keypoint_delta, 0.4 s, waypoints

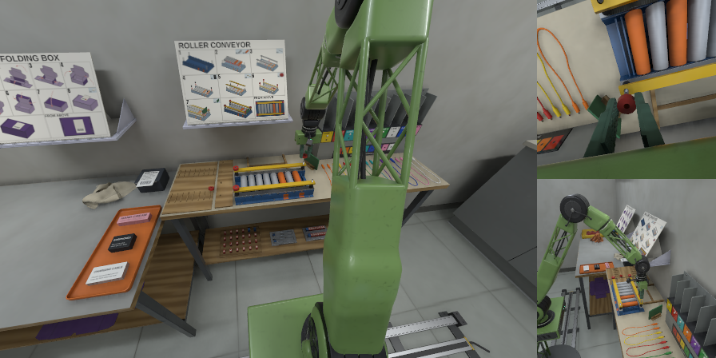R 180 511 742, 0 100 0, -99 0 -14, 26. Base. Camera 627, 0 66 75, 100 0 0

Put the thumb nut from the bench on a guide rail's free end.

R500528500492500499509500502 B500500500
